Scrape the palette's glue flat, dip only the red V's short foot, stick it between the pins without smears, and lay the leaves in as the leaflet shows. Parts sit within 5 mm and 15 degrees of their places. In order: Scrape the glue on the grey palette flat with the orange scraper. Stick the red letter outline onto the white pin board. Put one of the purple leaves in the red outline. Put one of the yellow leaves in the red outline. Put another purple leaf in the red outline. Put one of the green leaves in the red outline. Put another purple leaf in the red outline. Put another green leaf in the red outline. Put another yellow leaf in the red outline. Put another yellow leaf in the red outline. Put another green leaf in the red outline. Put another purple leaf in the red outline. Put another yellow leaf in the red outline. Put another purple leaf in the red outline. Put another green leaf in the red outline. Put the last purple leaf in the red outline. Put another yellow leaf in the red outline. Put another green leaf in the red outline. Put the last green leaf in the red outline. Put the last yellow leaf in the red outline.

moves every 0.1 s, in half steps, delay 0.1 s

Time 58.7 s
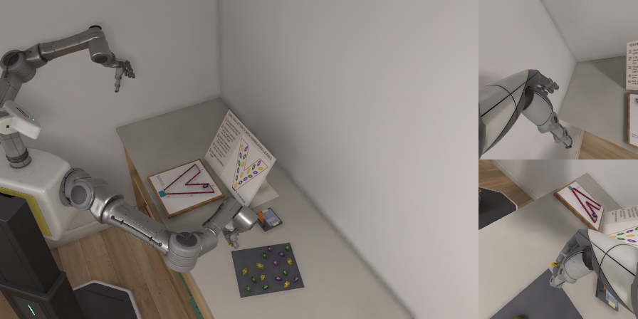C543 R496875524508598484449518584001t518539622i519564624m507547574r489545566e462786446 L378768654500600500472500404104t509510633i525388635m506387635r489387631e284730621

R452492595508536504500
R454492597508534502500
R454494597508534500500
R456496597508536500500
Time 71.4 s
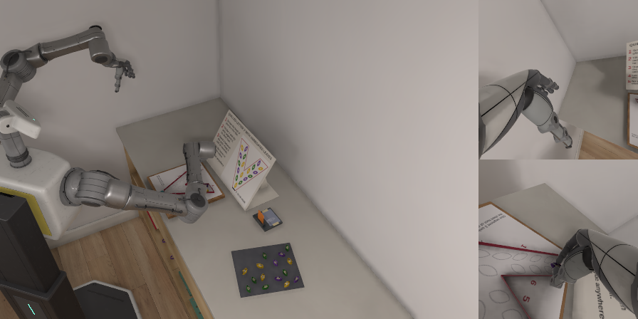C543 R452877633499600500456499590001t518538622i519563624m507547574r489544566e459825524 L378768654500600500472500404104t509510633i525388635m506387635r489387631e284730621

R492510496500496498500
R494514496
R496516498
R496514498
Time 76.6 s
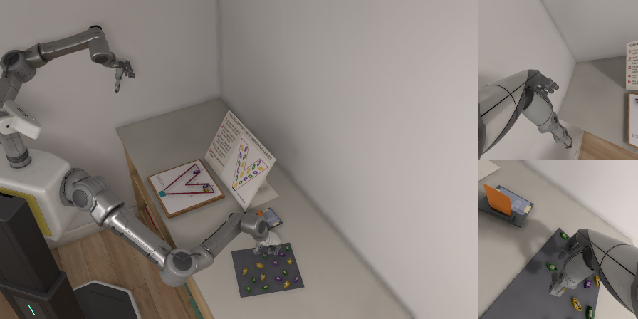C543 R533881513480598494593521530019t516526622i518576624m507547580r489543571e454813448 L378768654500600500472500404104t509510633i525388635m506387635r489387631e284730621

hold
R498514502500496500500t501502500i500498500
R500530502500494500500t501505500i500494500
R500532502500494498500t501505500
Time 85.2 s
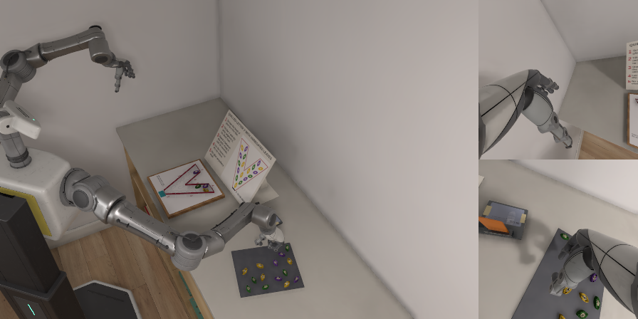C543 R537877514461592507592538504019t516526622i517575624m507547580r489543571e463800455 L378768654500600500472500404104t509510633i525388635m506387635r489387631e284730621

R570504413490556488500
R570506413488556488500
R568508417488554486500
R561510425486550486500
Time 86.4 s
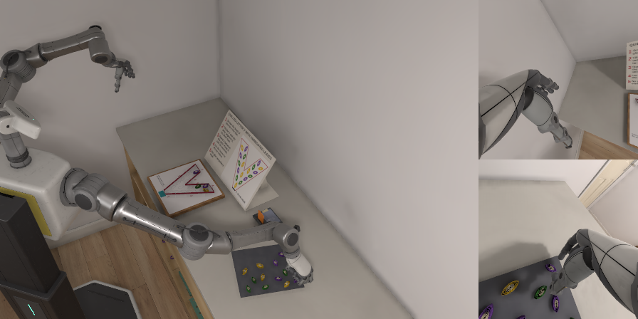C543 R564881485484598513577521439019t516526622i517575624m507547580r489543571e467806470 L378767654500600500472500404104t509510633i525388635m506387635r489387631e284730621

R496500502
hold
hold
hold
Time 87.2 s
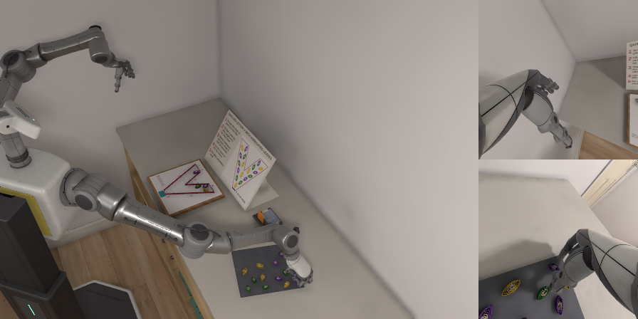C543 R564886485483598512578521441012t516531622i518570624m507547580r489543571e467809474 L378768654500600500472500404104t509510633i525388635m506387635r489387631e284730621

R496510498t501505500i500494500
Rt501505500i501494500
Rt501505500i501494500
Rt501505500i501494499
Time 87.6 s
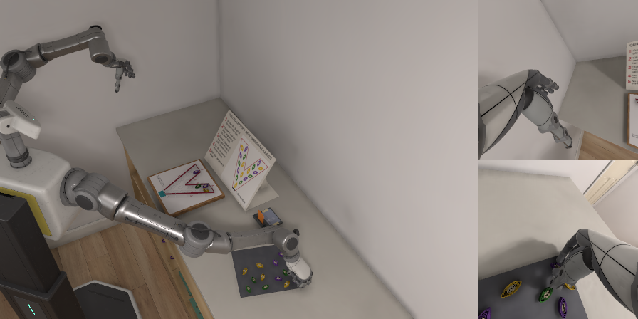C543 R564888485483598512578521441003t517537622i519564624m507547580r489543571e467810475 L378768654500600500472500404104t509510633i525388635m506387635r489387631e284730621

Rt501505500i501494499
Rt500502499i500497498r500500499
Rt500503499i500497498m500500497r500500497
R496496500
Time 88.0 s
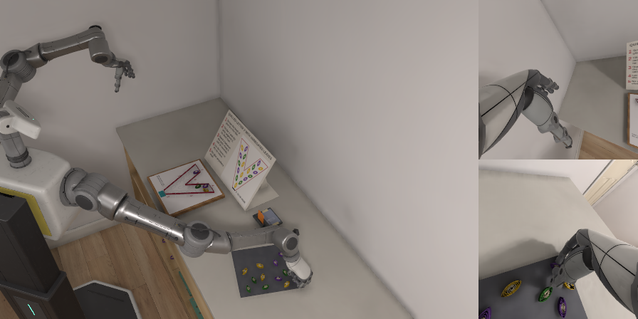C543 R564888485483598512578521441001t517537623i519562624m507547580r489543570e467810475 L378768654500600500472500404104t509510633i525388635m506387635r489387631e284730621

R496492500t500503499m500500496r500500497
R496488498m500500497r500501497
R496476498
R494466502
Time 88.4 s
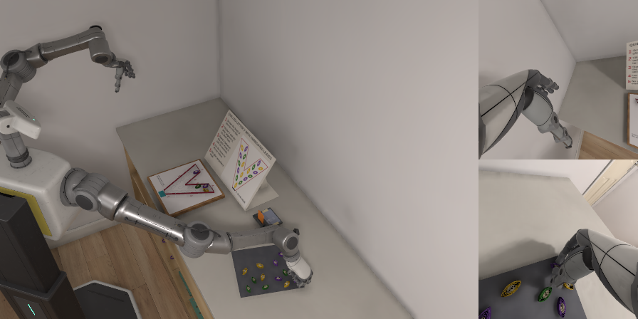C543 R565886485483598512578521440001t517537623i519562624m507547575r489544566e467809474 L378768654500600500472500404104t509510633i525388635m506387635r489387631e284730621

R484460516500494498500
R467462533498488496500e493472446
R449464557494480494500m500500499r500500499
R435470577494472492500
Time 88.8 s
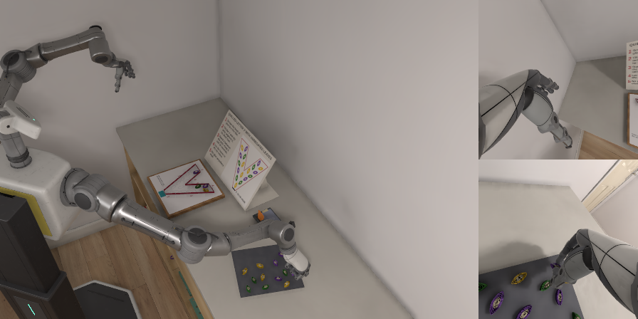C543 R559879492486599509583517446001t517537623i519562624m507547575r489544566e466803462 L378768654500600500472500404104t509510633i525388635m506387635r489387631e284730621

R426478587494468492500
R424484591496466492500
R422490591496466492500
R422492589498466494500
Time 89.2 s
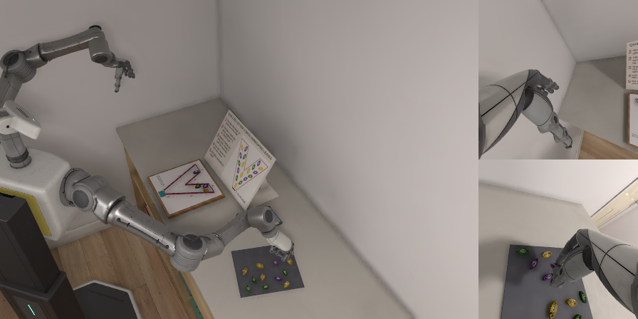C543 R544875510492600501594508467001t517537623i519562624m507547574r489544565e463801454 L378768654500600500472500404104t509510633i525388635m506387635r489387631e284730621

R422492587498464494500e498498496
R422494587500464494500e502498502
R422494589500464494500
R422496587500464496500
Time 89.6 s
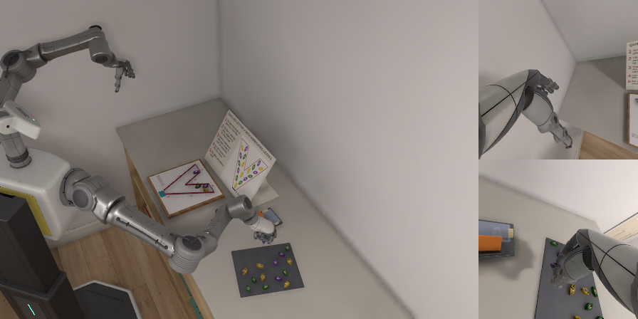C543 R528874528498600498600502491001t517537623i519562624m507547574r489544565e462801453 L378768654500600500472500404104t509510633i525388635m506387635r489387631e284730621

R420494587500464496500
R420496587502462496500e506512520
R420496587502462496500e508512524
R420498585502462496500e507516528
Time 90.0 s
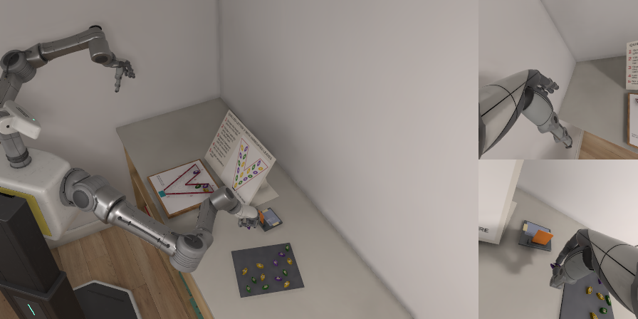C543 R512874545502600498598499518001t517537623i519562624m507547574r489544565e463803457 L378767654500600500472500404104t509510633i525388635m506387635r489387631e284730621

R420498585502462498500e507520530
R422498585504460498500e507522534
R422498583504460498500e507522538
R420500583502460500500
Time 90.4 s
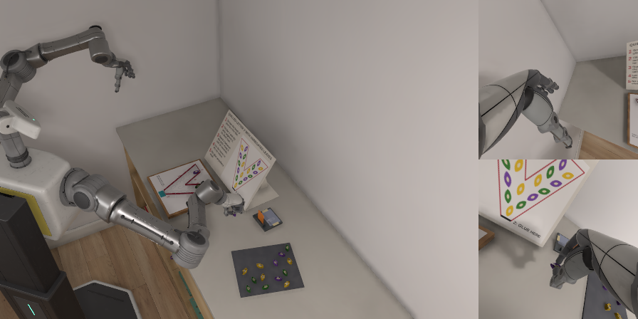C543 R496874563505600500590496544001t517537623i519562624m507547574r489544565e465807463 L378768654500600500472500404104t509510633i525388635m506387635r489387631e284730621

R421500581502460502500
R423500581502460502500
R425500579502460502500
R425500577502462502500
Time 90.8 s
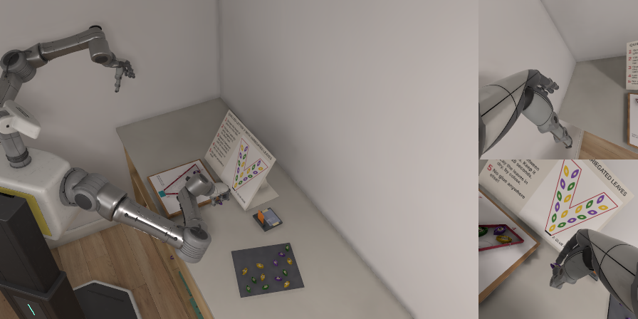C543 R480874579504600501574496567001t517537623i519562624m507547574r489544565e466812473 L378768654500600500472500404104t509510633i525388635m506387635r489387631e284730621

R425502575500462502500e507520558
R425502575500460504500e509514562
R429504571500462504500e507512562
R433506565498464504500e503516560
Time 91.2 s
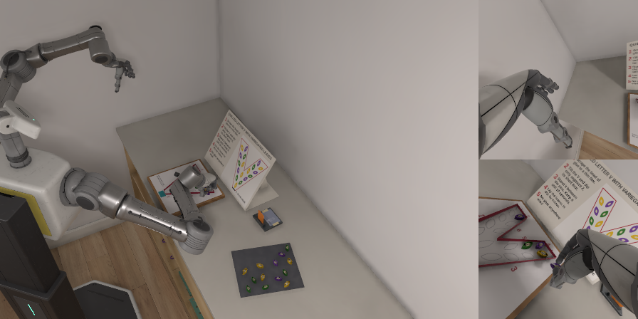C543 R465875594502600501553498585001t517537623i519562624m507547574r489544565e467815485 L378768654500600500472500404104t509510633i525388635m506387635r489387631e284730621

R447508549498472504500
R461508533500480504500
R480504516500488502500
hold
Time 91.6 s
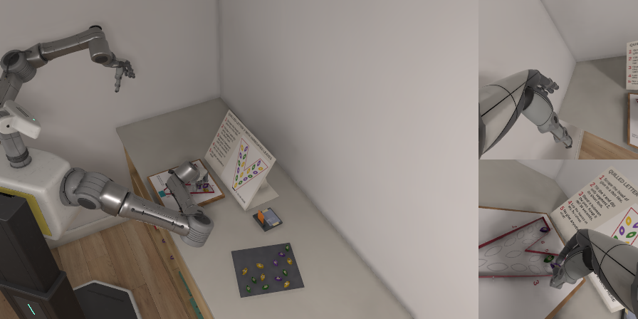C543 R456877602500600500539500592001t517537623i519562624m507547574r489544565e467818492 L378768654500600500472500404104t509510633i525388635m506387635r489387631e284730621

R498498500
hold
hold
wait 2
R498498496
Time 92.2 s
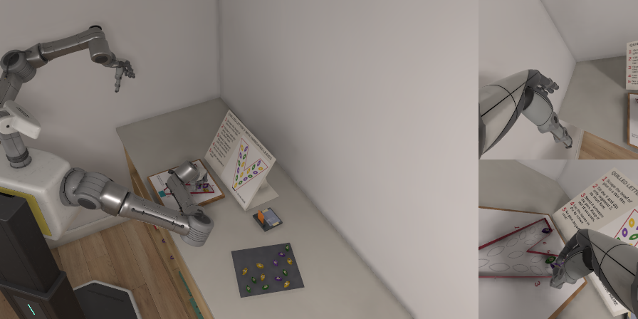C543 R456877602500600500539500592001t517537623i519562624m507547574r489544565e467818492 L378768654500600500472500404104t509510633i525388635m506387635r489387631e284730621

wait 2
R498496500
hold
R498500500
R498506500
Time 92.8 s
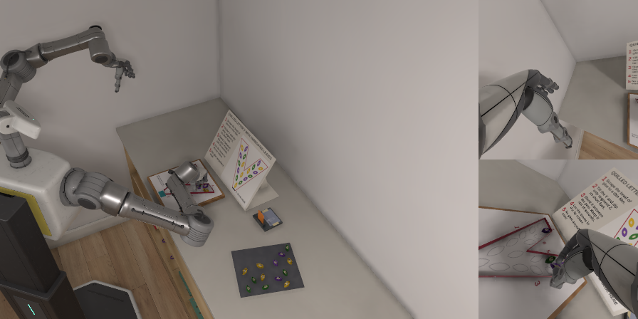C543 R456877602500600500539500592001t517537623i519562624m507547574r489544565e467818492 L378768654500600500472500404104t509510633i525388635m506387635r489387631e284730621

R498512500
R498516498
R496516498
R496512498
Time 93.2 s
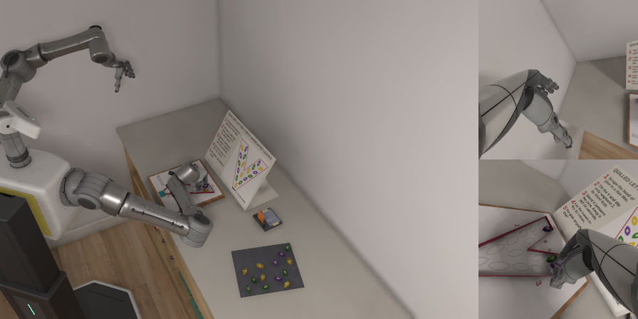C543 R456881602500600500539500592001t517537623i519562624m507547574r489544565e466820492 L378768654500600500472500404104t509510633i525388635m506387635r489387631e284730621

R498506500
hold
hold
hold
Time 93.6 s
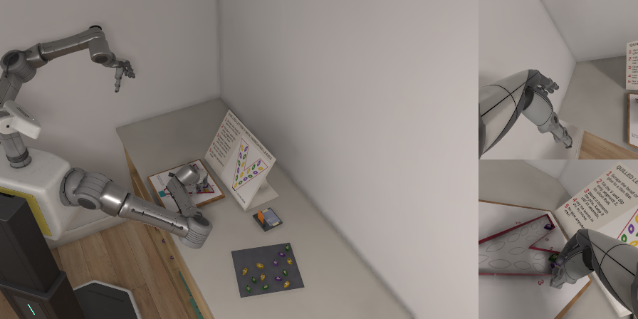C543 R456882602500600500539500592001t517537623i519562624m507547574r489544565e465820492 L378768654500600500472500404104t509510633i525388635m506387635r489387631e284730621

R498496498t500502499i500499500
R498494498t500501500i500499500
R498492498t500499500i500501500
R498486498
R498476498t500498500i500502500
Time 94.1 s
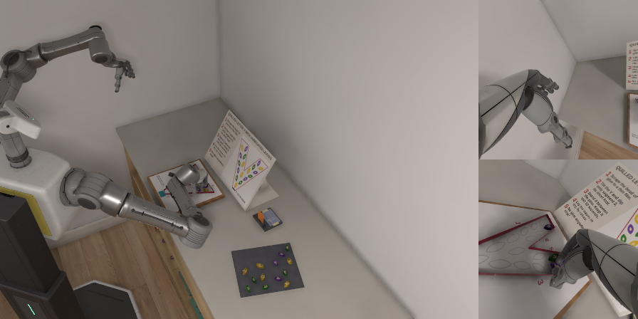C543 R456881602500600500539500592002t517537623i519562624m507547574r489544565e466820492 L378768654500600500472500404104t509510633i525388635m506387635r489387631e284730621

R500468496t500497500i500503500m500500501r500500501
R514468482500504500500t499495500i499506500m500500502r500499503
R533472465498512502500t499492500i499509500r500499505
R555476443498520502500t499492500i499509500m500500504
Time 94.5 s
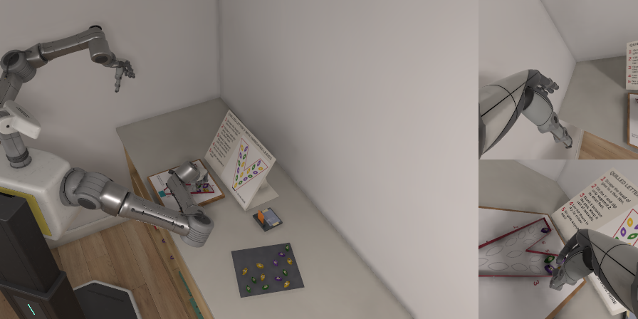C543 R459876600500600500541500591008t517533623i518567624m507547575r489544567e468815488 L378768654500600500472500404104t509510633i525388635m506387635r489387631e284730621

R571480429498524502500m500500504r500500503
R577486421496526504500e511442444
R581488419496528504500e509438448
R583490422496528502500
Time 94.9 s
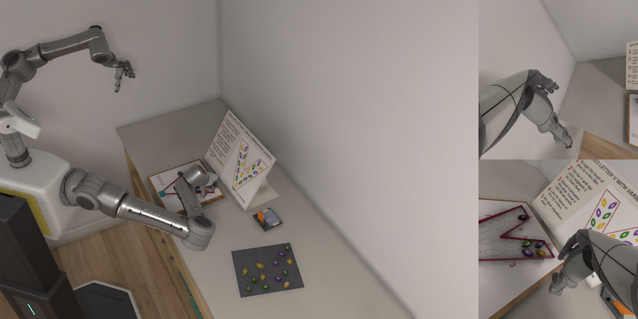C543 R474872585496600498556503583019t516526623i518575624m507547580r489543571e470803476 L378767654500600500472500404104t509510633i525388635m506387635r489387631e284730621

R583492424496528502500
R583494424496528502500
R585496424496526502500
R585498426496526504500
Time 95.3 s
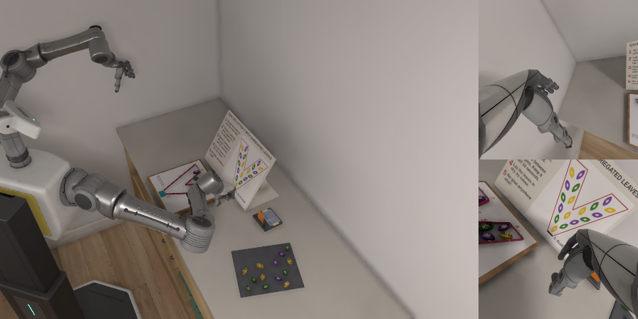C543 R492871570494600497572507570019t516526623i518575624m507547580r489543571e470792467 L378768654500600500472500404104t509510633i525388635m506387635r489387631e284730621

R585498426496528504500
R587500426496528502500
R587502428496528502500e502474496
R587502428496528504500e502482500
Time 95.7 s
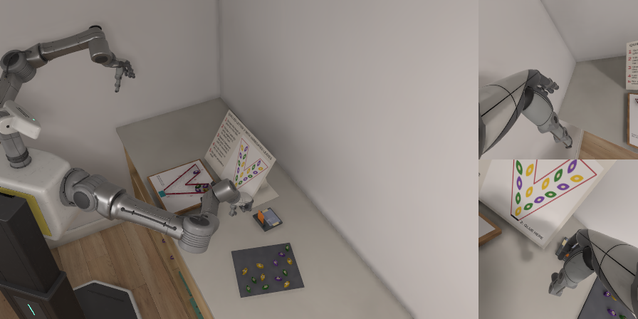C543 R511872555490599496583511554019t516526623i518575624m507547580r489543571e470785463 L378768654500600500472500404104t509510633i525388635m506387635r489387631e284730621

R589504428496528504500e504492506
R589506430496528504500
R589508432496526502500
R591510434496526502500
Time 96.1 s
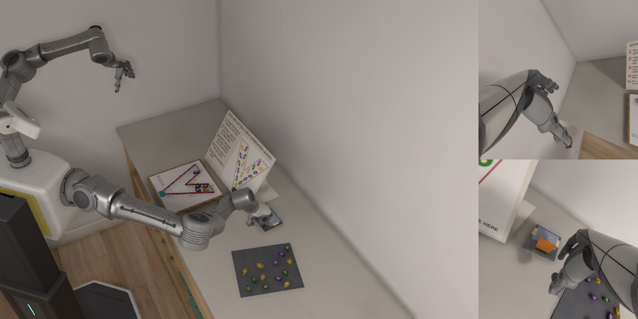C543 R530874541485599496592516536019t516526623i518575624m507547580r489543571e470784464 L378768654500600500472500404104t509510633i525388635m506387635r489387631e284730621

R591514434496528504500
R589516438496526504500
R583522444496524504500
R563524459498518502500
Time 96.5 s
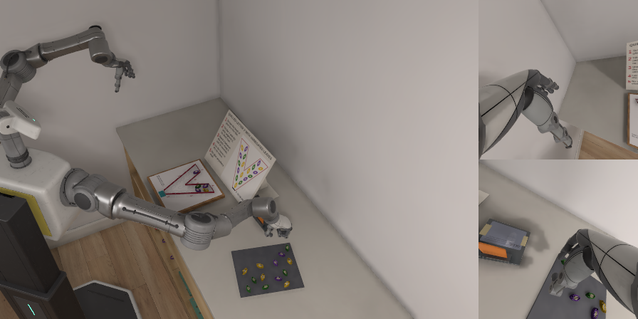C543 R550877527480598497596520518019t516526623i518575624m507547580r489543571e471792471 L378768654500600500472500404104t509510633i525388635m506387635r489387631e284730621

R541522473498512500500
R518514486498506498500
hold
R496498500498500498500
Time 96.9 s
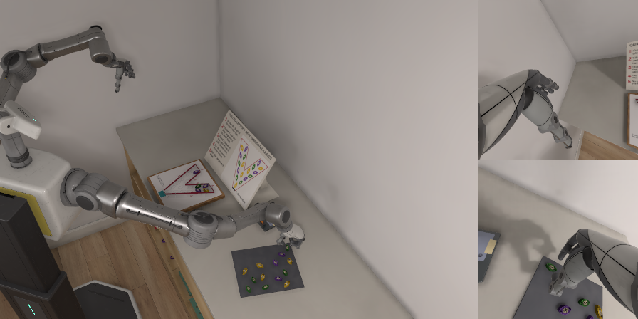C543 R558881523478598499597522510019t516526623i518575624m507547580r489543571e471798476 L378768654500600500472500404104t509510633i525388635m506387635r489387631e284730621

hold
R496500500t501503500i500498500
R496514502t501506500i500495500
R496528502500500498500i500495500
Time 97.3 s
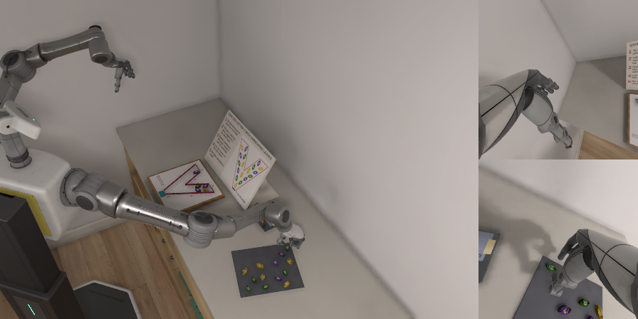C543 R558882523479598498597521510017t516527623i518574624m507547580r489543571e471799477 L378768654500600500472500404104t509510633i525388635m506387635r489387631e284730621

R496530502t501506500i501495500
R496522502t501506500i501494500
R496510500t501506500
R496502498t501506500i500495500
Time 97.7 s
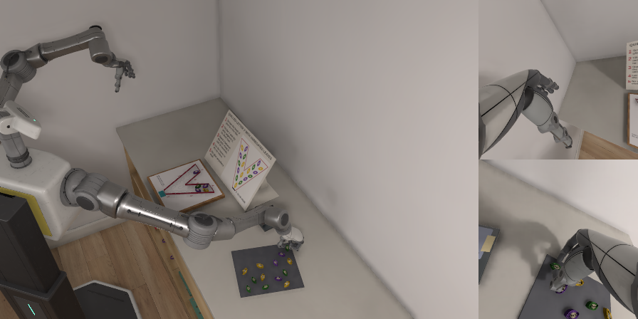C543 R558888524479598498597521510006t517535623i519567624m507547580r489543571e471803479 L378768654500600500472500404104t509510633i525388635m506387635r489387631e284730621

Rt501506500i500495500
Rt500501500i500497500
Rt500503498i500497498m500500499r500500499
Rt500503498i501497497m500500497r500501497
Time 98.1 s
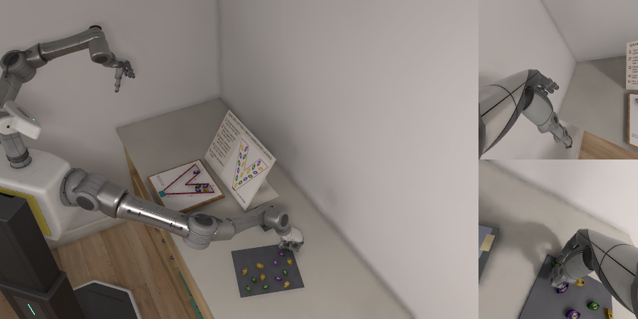C543 R558888524480598498597520510002t517538623i518564625m507547580r489543571e471803479 L378768654500600500472500404104t509510633i525388635m506387635r489387631e284730621

Rt501505498i501495498r500500497
R496496498i501496499m500500497r500500497
R496492498m500500497r500500497
R496486498r500501498
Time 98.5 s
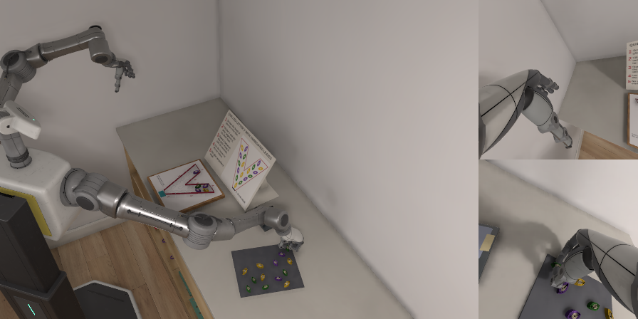C543 R558888523480598498597521510001t518538622i519564624m507547576r489544567e471802478 L378768654500600500472500404104t509510633i525388635m506387635r489387631e284730621

R498476498
R494468500
R482456506500494500500
R466448515498484498500
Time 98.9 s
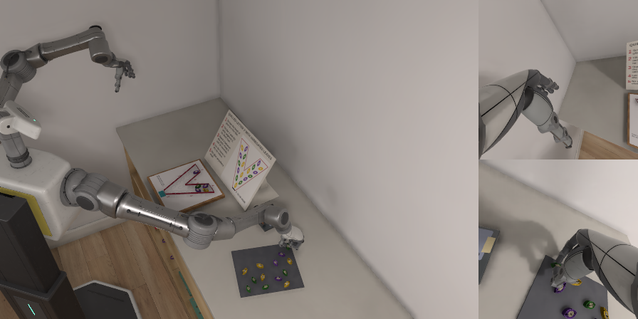C543 R558883524480598498597520510001t518539622i519564624m507547574r489545566e471798475 L378768654500600500472500404104t509510633i525388635m506387635r489387631e284730621

R441450529498474498500e501440462
R423458543500466498500e499438464
R413470550500462498500e497446472
R411478554502460498500
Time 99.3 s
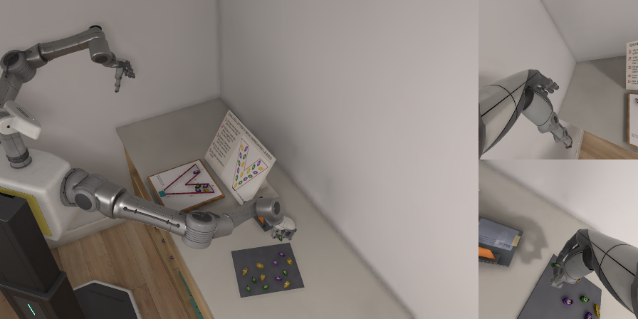C543 R545874530483598493594518529001t518539622i519564624m507547574r489545566e471784467 L378767654500600500472500404104t509510633i525388635m506387635r489387631e284730621

R413484556502460498500
R415486556502460498500
R415488558502460498500
R415490560502460498500
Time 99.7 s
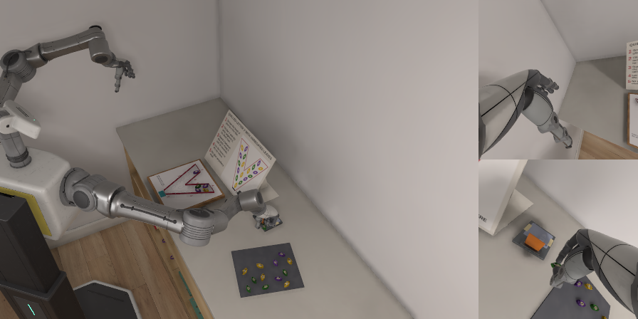C543 R528871542489599489582515554001t518539622i519564624m507547574r489545566e470779464 L378768654500600500472500404104t509510633i525388635m506387635r489387631e284730621

R415490562504460498500
R415492564504460498500
R417494566504460500500
R419494569504460500500
